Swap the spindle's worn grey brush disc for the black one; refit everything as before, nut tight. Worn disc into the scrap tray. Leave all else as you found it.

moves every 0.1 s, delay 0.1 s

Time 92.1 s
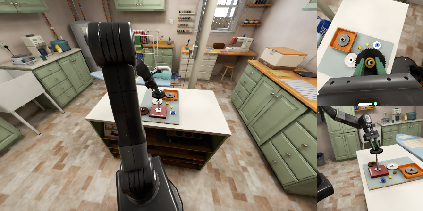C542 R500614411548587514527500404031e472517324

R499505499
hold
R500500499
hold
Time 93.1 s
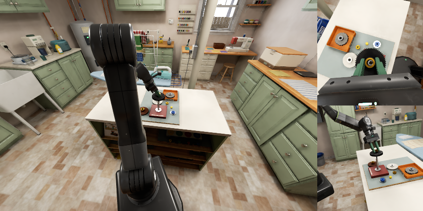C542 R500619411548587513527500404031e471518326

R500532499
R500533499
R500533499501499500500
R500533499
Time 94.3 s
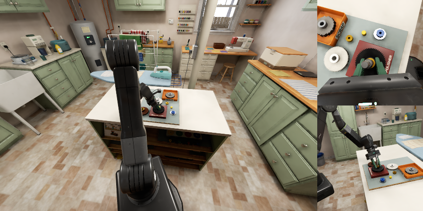C542 R500652411548587514528500404031e469529346

hold
hold
hold
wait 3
R499493499
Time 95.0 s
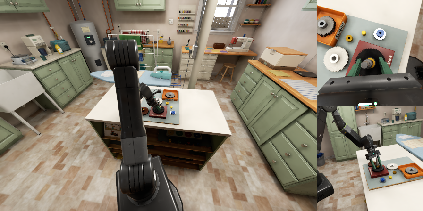C542 R500652411548587514528500404052e469529346

R499485499
R500475499
R500467499
R500462499
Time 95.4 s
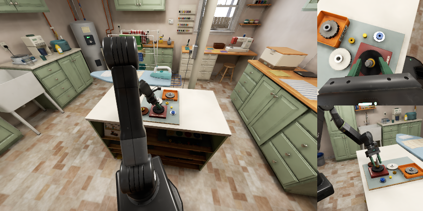C542 R500644411548587514528500404052e469527342

R500460499
R500460499
R499461499
R495465499
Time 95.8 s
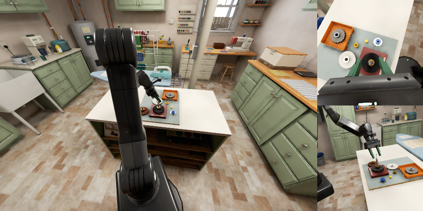C542 R500627411548587514528500404052e471521332

R489471499
R477483500
R464495501
R455508502
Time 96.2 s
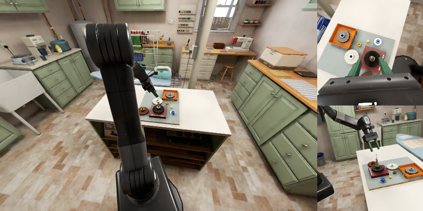C542 R492617412548587514528500404052e469518326

R453516502500501500500
R457527501
R464536500
R474544500
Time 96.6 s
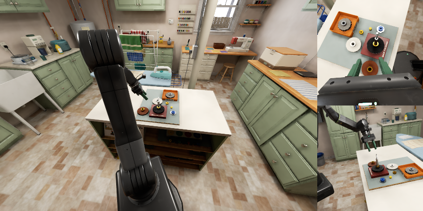C542 R473626412548587514527500404052e461521330

R482547500
R490542500
R496534499
R499523499
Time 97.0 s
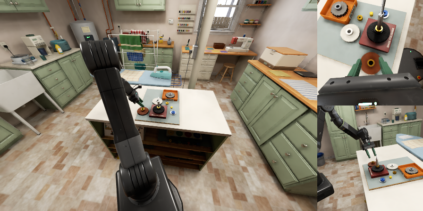C542 R466645413548587513527500404052e453529340

R500514499
R500507499
R501503499
hold
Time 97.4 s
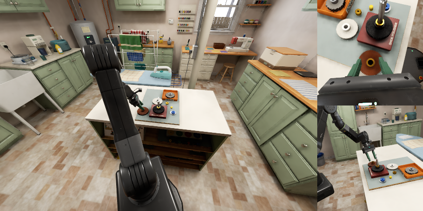C542 R466651413548587514527500404052e451532344

hold
hold
R500504500
R500509500
R501514500
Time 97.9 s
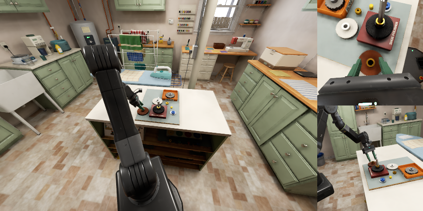C542 R466652413548587514527500404052e451533345

R501515499
R501512499
R500507499
R500503499
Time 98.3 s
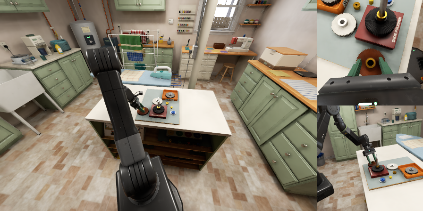C542 R466658413548587513527500404052e450536349

R500501499
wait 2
R500500499500500500460
R500500499500500500460
R500499499500500500460
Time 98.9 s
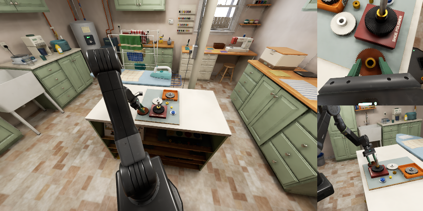C542 R466659413548587514527500404052e449537349

R501499499
R501499499500500500469
hold
R500498499
R500494499
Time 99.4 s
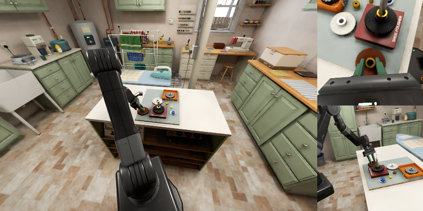C542 R466659413548587513527500404031e449537349

R500486499
R501474499
R501463499
R503454499
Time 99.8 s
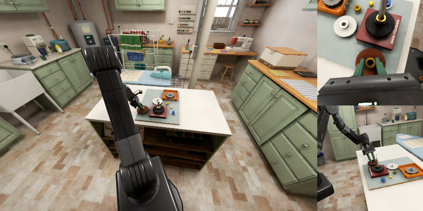C542 R466653413548587513527500404031e451533346

R506450499
R511449499
R515450499
R522453498
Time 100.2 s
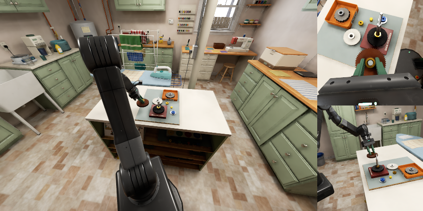C542 R469632413548587514527500404031e457524335

R529458498
R537466498
R543474497
R544484496
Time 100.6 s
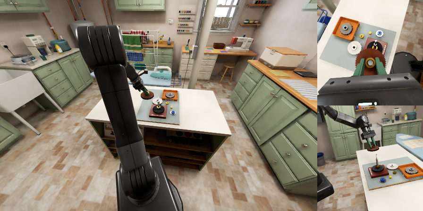C542 R481614412548587513527500404031e465518326

R540493496
R529504498
R518511499
R508512499
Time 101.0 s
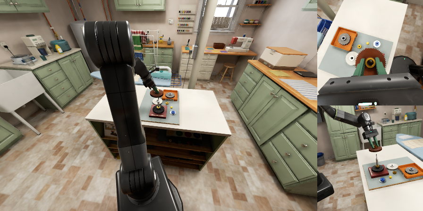C542 R498611411548587513527500404031e471517323

R503509498
R500506498
hold
R499500499
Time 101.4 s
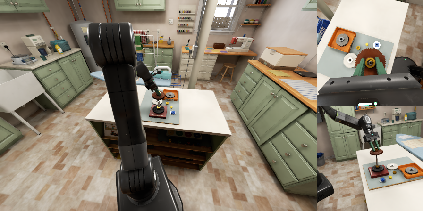C542 R500616411548587513527500404031e472517325

hold
hold
R500506499
R500514500
R500523499
